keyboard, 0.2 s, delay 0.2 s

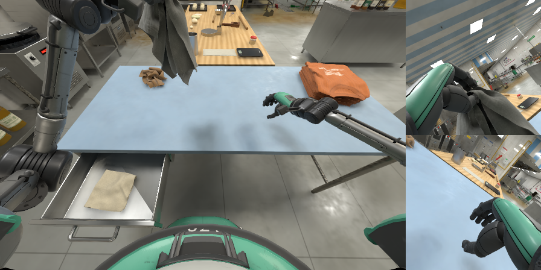R 294 418 461, -15 93 34, -10 -35 93, 45, tips 15 17 124, 21 77 125, 4 77 126, -13 77 122, -28 79 109. L -95 52 479, 40 50 77, -23 87 -44, 1, tips 16 -43 122, 22 -59 125, 5 -58 125, -13 -54 121, -27 -56 109. Base. Head 0 48. Camera 1334, 0 80 61, 100 0 0

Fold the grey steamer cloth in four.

R> a5 r6 s3 e2 j3 L> d2 f2 q1 x1
